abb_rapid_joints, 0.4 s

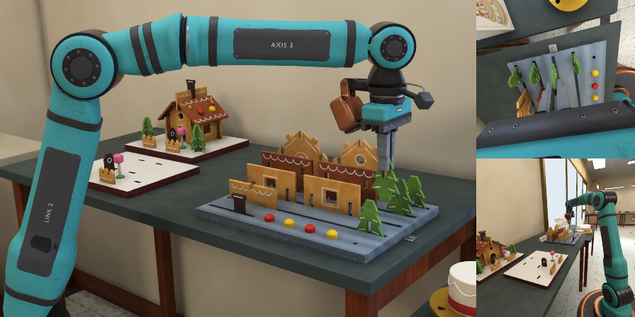R joints 36 13 80 0 86 -140, 651 -434 135, 0 0 -100, -97 -23 0, 7. Camera -232 -1210 474, 55 79 -27, 81 -58 -4
MoveAbsJ [36.4,13.2,80.5,0.2,86.3,-139.9], vmax, fine, tool0;
g_MoveTo 6.8;

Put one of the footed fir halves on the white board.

MoveAbsJ [33.7,9.1,76.6,0.2,94.2,-137.2], vmax, fine, tool0;
g_MoveTo 8.0;
